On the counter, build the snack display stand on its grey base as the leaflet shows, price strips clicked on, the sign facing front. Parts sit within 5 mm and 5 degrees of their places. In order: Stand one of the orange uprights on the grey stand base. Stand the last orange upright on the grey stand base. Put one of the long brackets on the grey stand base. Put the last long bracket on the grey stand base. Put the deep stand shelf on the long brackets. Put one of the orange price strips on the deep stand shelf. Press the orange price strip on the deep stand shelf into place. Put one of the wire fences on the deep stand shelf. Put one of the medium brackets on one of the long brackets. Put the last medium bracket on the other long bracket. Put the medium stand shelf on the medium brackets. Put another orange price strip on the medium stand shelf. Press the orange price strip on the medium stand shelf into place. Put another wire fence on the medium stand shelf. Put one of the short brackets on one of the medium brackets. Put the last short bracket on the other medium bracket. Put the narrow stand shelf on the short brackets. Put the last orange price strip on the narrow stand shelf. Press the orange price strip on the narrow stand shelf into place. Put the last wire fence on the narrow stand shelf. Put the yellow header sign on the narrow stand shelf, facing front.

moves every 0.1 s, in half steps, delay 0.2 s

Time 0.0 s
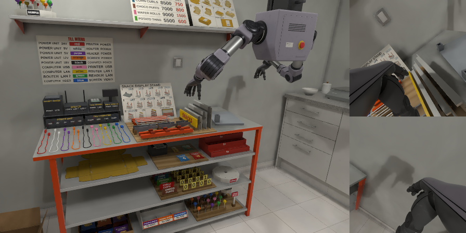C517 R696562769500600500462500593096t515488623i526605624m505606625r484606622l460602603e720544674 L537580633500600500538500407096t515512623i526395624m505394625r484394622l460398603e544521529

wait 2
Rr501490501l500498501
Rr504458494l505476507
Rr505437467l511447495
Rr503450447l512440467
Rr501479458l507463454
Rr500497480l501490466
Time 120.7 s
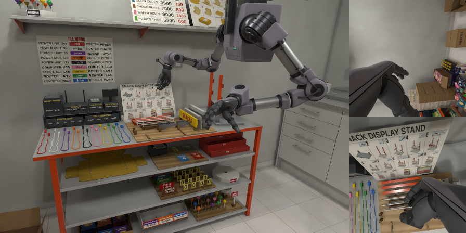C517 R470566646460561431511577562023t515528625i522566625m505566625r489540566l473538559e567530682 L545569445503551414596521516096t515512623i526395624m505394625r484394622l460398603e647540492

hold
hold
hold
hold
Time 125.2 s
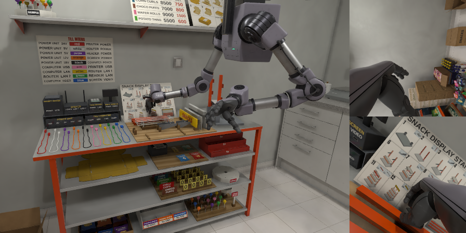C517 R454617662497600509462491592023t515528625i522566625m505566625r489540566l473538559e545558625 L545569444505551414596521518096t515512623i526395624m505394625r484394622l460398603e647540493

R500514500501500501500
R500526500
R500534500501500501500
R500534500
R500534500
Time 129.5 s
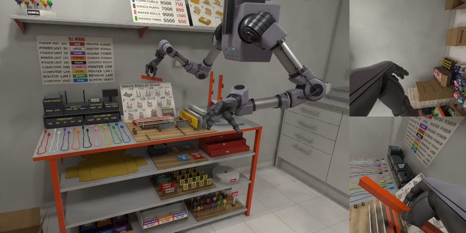C517 R461546646506597477409515538013t515533624i522561625m505561626r488543556l472540551e549540667 L545569444505551414596521518096t515512623i526395624m505394625r484394622l460398603e647540493

R524444476506478503500
R517458483504484501500
R508478492
R503492497
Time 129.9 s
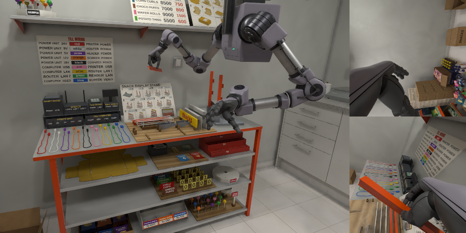C517 R467531639507598483402511519013t515533624i522561625m505561626r488543556l472540551e546531675 L545569444505551414596521518096t515512623i526395624m505394625r484394622l460398603e647540493

hold
hold
B499500499
B494500495
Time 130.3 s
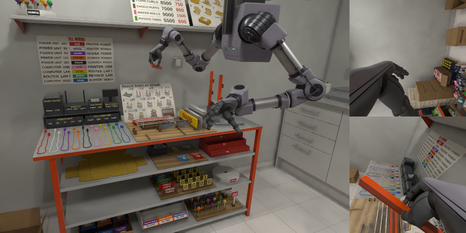C517 R469528638508598484402511516013t515533624i522561625m505561626r488543556l472540551e546528677 L545569444505551414596521518096t515512623i526395624m505394625r484394622l460398603e647540493

B485501488
B474502479
B464504470
B454505462
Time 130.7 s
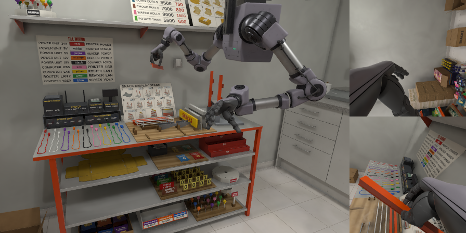C517 R472528640508598484402511517013t515533624i522561625m505561626r488543556l472540551e550528678 L546569445503551414596521516096t515512623i526395624m505394625r484394622l460398603e648540492

B446506455
B439507450
B435507446
B431508442
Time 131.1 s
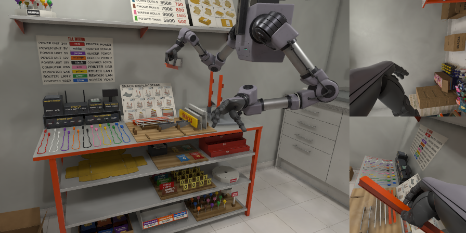C517 R499528652506598483404511527013t515533624i522561625m505561626r488543556l472540551e581528681 L552569450494551414598521506096t515512623i526395624m505394625r484394622l460398603e659540486

B431509442
B430509441
B432508444
B436507447
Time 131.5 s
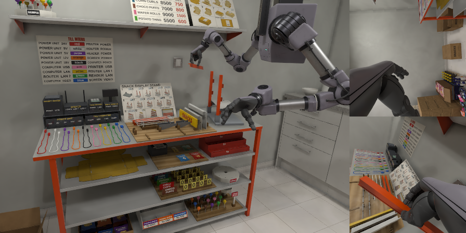C517 R544528665503598482410510543013t515533624i522561625m505561626r488543556l472540551e629528680 L564569457481551416597521490096t515512623i526395624m505394625r484394622l460398603e674540476

B442507451
B451506458
B459504466
B468503473
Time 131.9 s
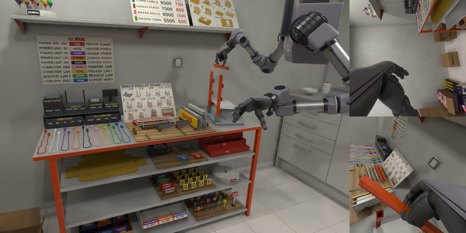C517 R589528670500598482418511556013t515533624i522561625m505561626r488543556l472540551e675528672 L576569462468551420595521475096t515512623i526395624m505394625r484394622l460398603e688540463

B478502481
B489501491
hold
hold
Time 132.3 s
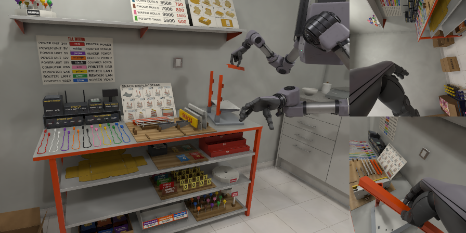C517 R612528670499598482423511563013t515533624i522561625m505561626r488543556l472540551e698528665 L582569463461551423592521468096t515512623i526395624m505394625r484394622l460398603e693540455

hold
hold
R494512511500494500500
R487528524500488500500
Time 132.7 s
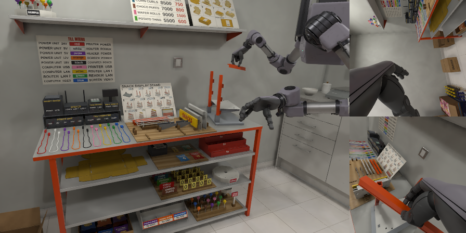C517 R613528670499598482423511563013t515533624i522561625m505561626r488543556l472540551e699528664 L582569463461551424592521467096t515512623i526395624m505394625r484394622l460398603e694540455

R486544534501480499500
R484558541501474499500
R484572547501470501500
R489580548503468503500
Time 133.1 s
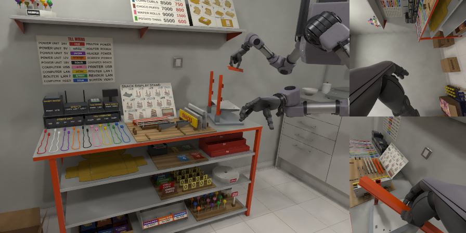C517 R611533674501598482418511556013t515533624i522561625m505561626r488543556l472540551e700529664 L582569463461551424592521467096t515512623i526395624m505394625r484394622l460398603e694540455

R494590548504466504500
R500594542506466506500
R507594535507468507500
R513596530508468508500
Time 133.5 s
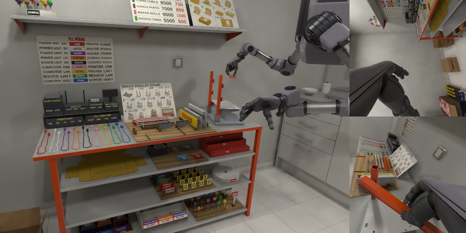C517 R609550684504599484407510536013t515533624i522561625m505561626r488543556l472540551e702531662 L582569463461551424592521467096t515512623i526395624m505394625r484394622l460398603e694540455

R520596523508468511500
R524598516507468513500
R531596509508472514500
R533592501510474516500
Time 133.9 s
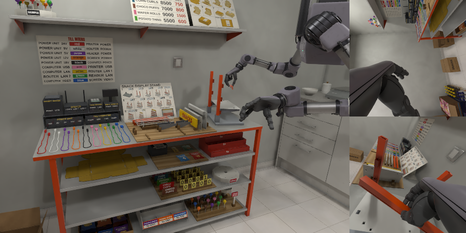C517 R611570690502599489401503514013t515533624i522561625m505561626r488543556l472540551e707533659 L582569463461551424592521467096t515512623i526395624m505394625r484394622l460398603e694540455

R534580497511478514500
R531566494510484513500
R525550494507490510500
R518538496504494507500
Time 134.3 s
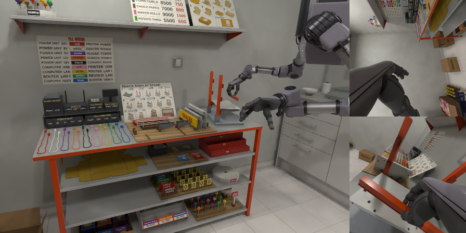C517 R617589692493600495400493494013t515533624i522561625m505561626r488543556l472540551e713535656 L582569463461551424592521467096t515512623i526395624m505394625r484394622l460398603e694540455

R510520499501496504500
hold
hold
hold
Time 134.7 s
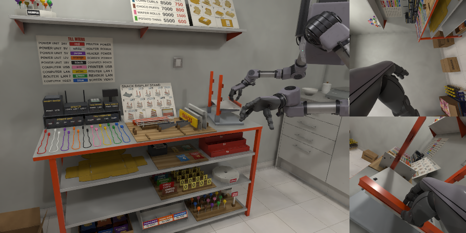C517 R621597691488599498402487488013t515533624i522561625m505561626r488543556l472540551e717535654 L582569463461551424592521467096t515512623i526395624m505394625r484394622l460398603e694540455

hold
hold
hold
hold
hold
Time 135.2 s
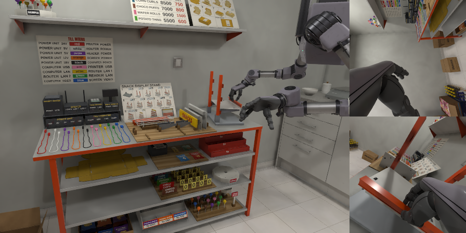C517 R621597691488599498402487488013t515533624i522561625m505561626r488543556l472540551e717535654 L582569463461551424592521467096t515512623i526395624m505394625r484394622l460398603e694540455

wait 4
R499500499
R497500500
hold
hold
hold
R499510499
R497518497503500500500
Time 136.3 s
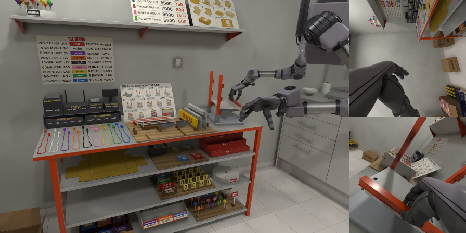C517 R620597691488599498402487488013t515533624i522561625m505561626r488543556l472540551e717536654 L582569463461551424592521467096t515512623i526395624m505394625r484394622l460398603e694540455

R496520496
R496516499
R497514500
R497514500
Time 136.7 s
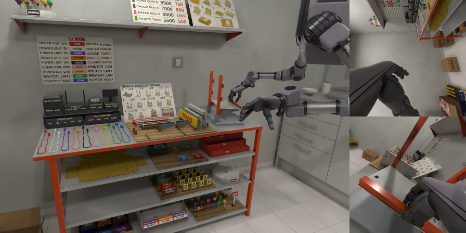C517 R620600690488599499402488488013t515533624i522561625m505561626r488543556l472540551e715538652 L582569463461551424592521467096t515512623i526395624m505394625r484394622l460398603e694540455

R499510499
hold
Rt502507498m500496498
hold
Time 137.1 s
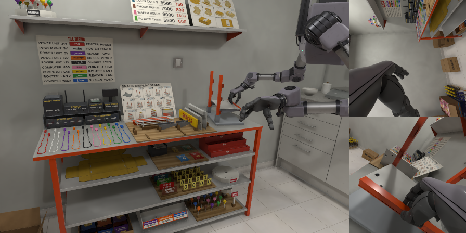C517 R620603690488599499402488488013t515532624i522561625m505560625r488543556l472540551e714540651 L582569463461551424592521467096t515512623i526395624m505394625r484394622l460398603e694540455

hold
Rt500504499i500498499m500498499
Rt499500500i500501500m500500501
Rm500501500
Rt500499500i500501500m500501500
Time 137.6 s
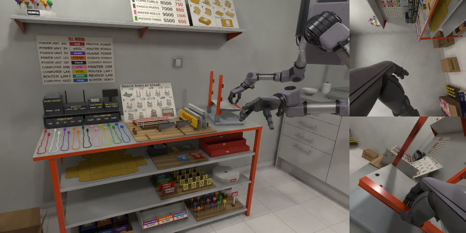C517 R619603690488599499402488488014t516532624i522560625m505560625r488543556l472540551e714540651 L582569463461551424592521467096t515512623i526395624m505394625r484394622l460398603e694540455

Ri500501500m500502500
Rt500499500i500502500m500502500
Rt500497500i500504500m500504500
Rt500498500
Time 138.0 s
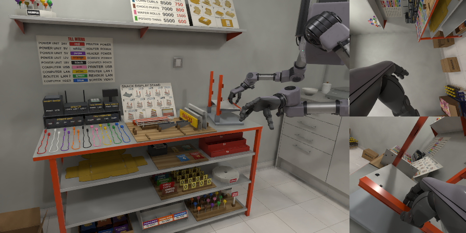C517 R620603690488599499402488488017t515530624i522562625m505561625r488543556l472540551e714540651 L582569463461551424592521467096t515512623i526395624m505394625r484394622l460398603e694540455

Rt500499500m500502500
Ri500501500m500501500r500498504l500499503
Rr500499505l500499504
Rr500499505l500499504
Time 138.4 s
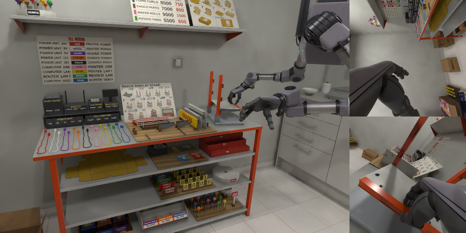C517 R619603690488599499402488488022t515528624i522565625m505565625r488543556l472540551e714540651 L582569463461551424592521467096t515512623i526395624m505394625r484394622l460398603e694540455

Rr500499505l500499505
Rr500499505
Rr500499504l500499503
R500496500500500494500
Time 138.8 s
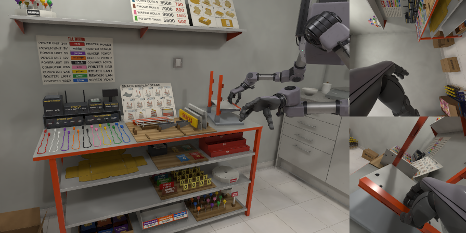C517 R619603690488599499402488488023t515528624i522566625m505566625r489541562l473539556e714540651 L582569463461551424592521467096t515512623i526395624m505394625r484394622l460398603e694540455

R497488500500502486500
R494484500501504484500t500503500i500497500m500497500l500500501
R494490500501502490500t500505500i500495500m500495500
Rm500495500
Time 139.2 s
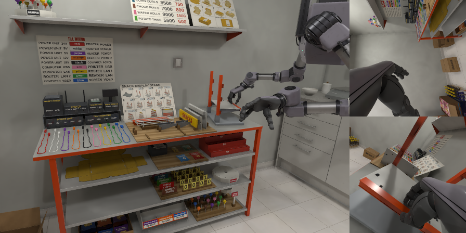C517 R620602690492600499401492488023t515528624i522566625m505566625r489540566l473538559e712540651 L582569463461551424592521467096t515512623i526395624m505394625r484394622l460398603e694540455

Rt500504500i500495500m500495500
Rt500504500i500495500m500496500
Rt500504499i500498499m500498499
Rt501514495i499493497m500493497r500500498l500500498
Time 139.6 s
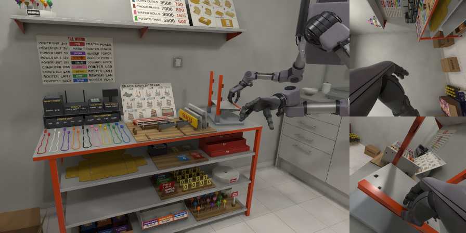C517 R619601690497600500401497489012t515533624i522561625m505560625r489540566l473538560e711541650 L582569463461551424592521467096t515512623i526395624m505394625r484394622l460398603e694540455

Rt500501500i500499500m500499500r500500501l500499500
R500506500t501505499i500497500m500497499r500500499l500500499
R500516500t501511496i500494498m500495498r500500497l500500498
R501524499t500496502i500502501m500502501r500500501l500500501
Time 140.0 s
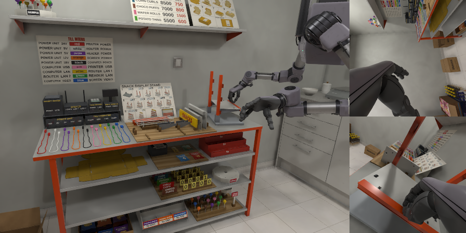C517 R619601690497600500401497489000t515542622i521555624m505554624r489540565l473538559e711541650 L582569463461551424592521467096t515512623i526395624m505394625r484394622l460398603e694540455

R501526499r500500502
R503528497t499491503
Rt498490503
Rt498490503
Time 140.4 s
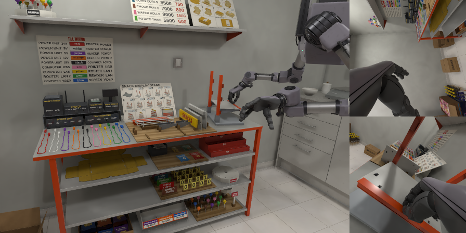C517 R619603691496600500401496489000t516543622i521557625m505554624r489540565l473537559e710542649 L582569464461552424592521467096t515512623i526395624m505394625r484394622l460398603e694540455

R504520493t498489503
Rt497489503
R506514494t497488503
R506502494t497488503
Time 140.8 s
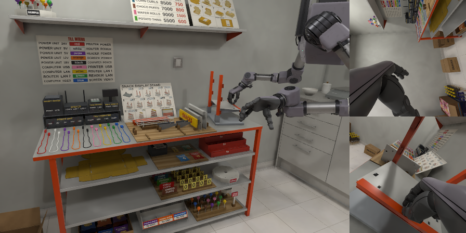C517 R618603691496600500401496489001t516541623i521557625m505557625r489540566l473537560e709543649 L582569464461551424592521467096t515512623i526395624m505394625r484394622l460398603e694540455

R507490496t498487503
R508482497
R504480499t500495501
Rt501505499
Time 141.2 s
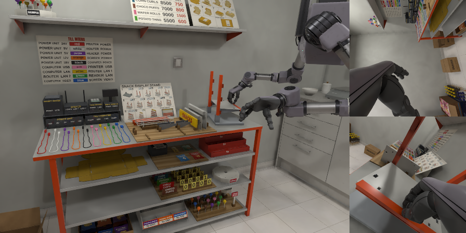C517 R619602691497600500401497489008t514534625i521557625m505557625r489540566l473537560e710542650 L582569463461551424592521467096t515512623i526395624m505394625r484394622l460398603e694540455

Rt501508498
hold
hold
hold
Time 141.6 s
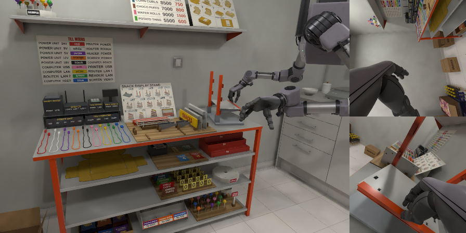C517 R619599690497600500401497489009t514533625i521557625m505557625r489540566l473537560e711540651 L582569463461551424592521467096t515512623i526395624m505394625r484394622l460398603e694540455

R501482499
R504466496500496500500
R517464489503488497500
R525474477504478496500t500498500i500502500m500502500
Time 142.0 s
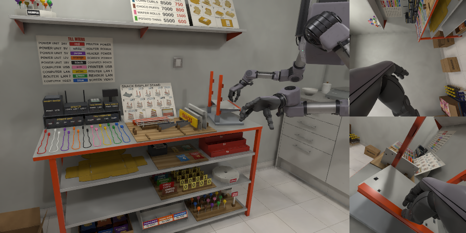C517 R619597690496600500401496489006t515536624i521557625m505557625r489540566l473537560e712540651 L582569463461551424592521467096t515512623i526395624m505394625r484394622l460398603e694540455

R527476470504474496500t500496500i500504500m500505500
R521472470503474494500m500504500
R516474476501480496500
R509478480501486496500i500501500
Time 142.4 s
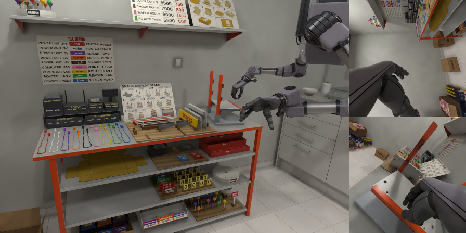C517 R624591686499600503403500474011t515534624i522560625m505560625r489540566l473537560e718533656 L582569463461551424592521467096t515512623i526395624m505394625r484394622l460398603e694540454

R506488489500492497500
R501496496
hold
hold
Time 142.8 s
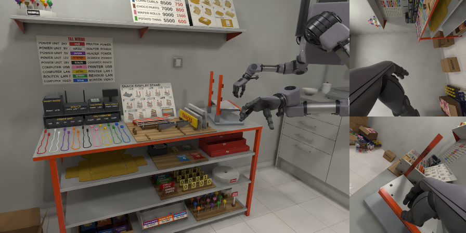C517 R626587682501600504406502466014t514532624i522561625m505561625r489540566l473537560e721528659 L582569463461551424592521467096t515512623i526395624m505394625r484394622l460398603e694540455

B503500503
B509499510
B517497521
B527495533
B536494545
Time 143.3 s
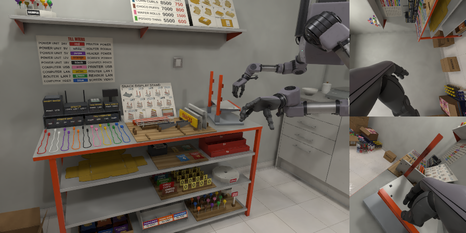C517 R624587682501600503407502464014t515532624i522561625m505561625r489540566l473537560e718528660 L582569463462551423592521468096t515512623i526395624m505394625r484394622l460398603e694540455

R496498501 B544493555
B551492563
B556492569
B561492576
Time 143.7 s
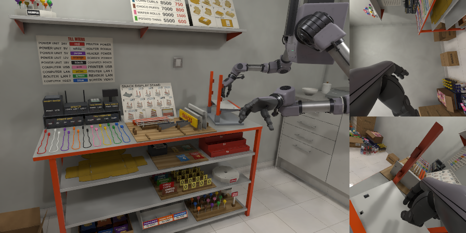C517 R594587682501600504412503453014t514532624i522561625m505561625r489540566l473537560e691528671 L580569459471551419596521480096t515512623i526395624m505394625r484394622l460398603e692540465

B564492579
B566492581
B565492580
B564492580
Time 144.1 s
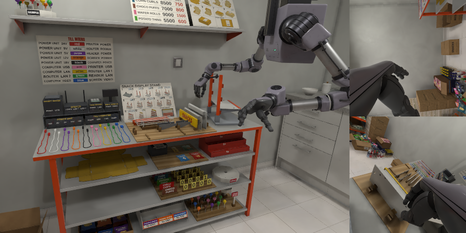C517 R544587673500600504424503435014t514532624i522561625m505561625r489540566l473537560e641528683 L577569452489552415598521501096t515512623i526395624m505394625r484394622l460398603e685540482

B563492578
B558492571
B551493563
B546493558
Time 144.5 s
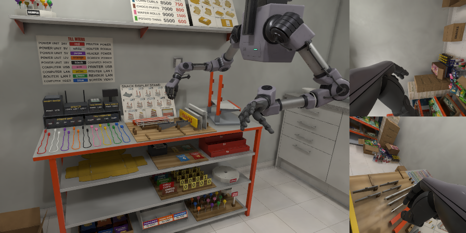C517 R492587651499600504441503419014t514532624i522561625m505561625r489540566l473537560e584528683 L576569444509552415595521523096t515512623i526395624m505394625r484394622l460398603e675540498

B537494547
B529495537
B520497525
B512498514
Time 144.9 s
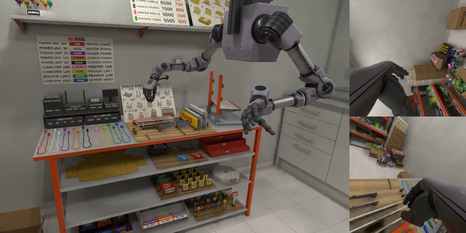C517 R459587627499600504455503411014t514532624i522561625m505561625r489540566l473537560e544528675 L576569437523552418590521539096t515512623i526395624m505394625r484394622l460398603e664540507

hold
hold
hold
hold
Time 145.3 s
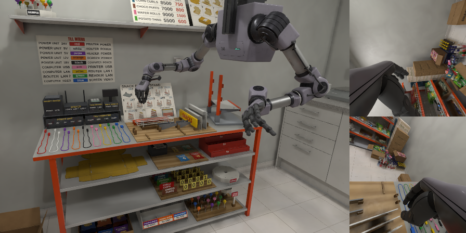C517 R450587619498600503460503409014t514532624i522561625m505561625r489540566l473537560e533528671 L577569435528551419588521543096t515512623i526395624m505394625r484394622l460398603e661540510

hold
hold
hold
R504508504500494500500
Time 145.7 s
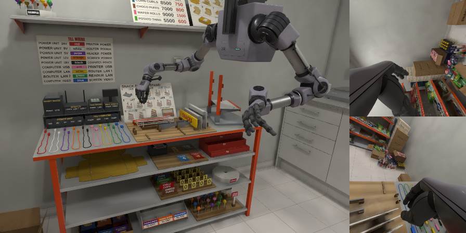C517 R451587620498600503459502409014t514532624i522561625m505561625r489540566l473537560e533528672 L577569436528551419588521543096t515512623i526395624m505394625r484394622l460398603e661540510

R510516510500486500500
R516530518501478499500
R520540525503472497500
R523552531501466499500
R527558535501464499500
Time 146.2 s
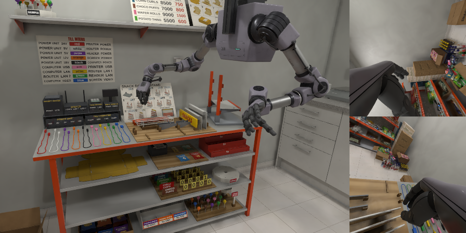C517 R452590622498600504468503405014t514532624i522561625m505561625r489540566l473537560e533528671 L577569436528551419588521543096t515512623i526395624m505394625r484394622l460398603e661540510

R531558540503464497500
R532552541503464497500
R528542537501468499500
R525534531501472499500
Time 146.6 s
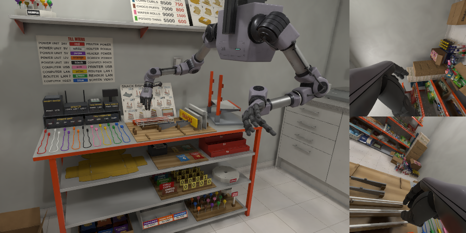C517 R458602629499600505493505400014t514532624i522561625m505561625r489540566l473537560e533532668 L577569436528551419588521543096t515512623i526395624m505394625r484394622l460398603e661540510

R521526524501478499500
R514518517501484499500
R507510510
R503504503
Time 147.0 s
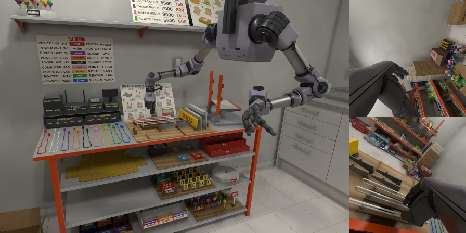C517 R463609636498600505513505401014t514532624i522561625m505561625r489540566l473537560e533534666 L577569436528551419588521543096t515512623i526395624m505394625r484394622l460398603e661540510

hold
hold
hold
hold
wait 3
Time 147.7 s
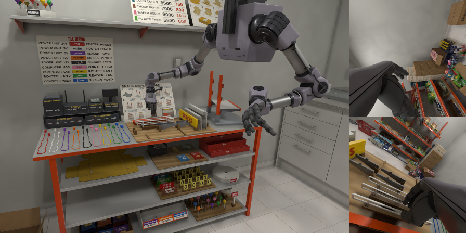C517 R464611637499600505516506402014t514532624i522561625m505561625r489540566l473537560e533535665 L577569436528551419588521543096t515512623i526395624m505394625r484394622l460398603e661540510

R501500501
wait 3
R499514504496498499500
R500528508492498497500
R500538506492500497500
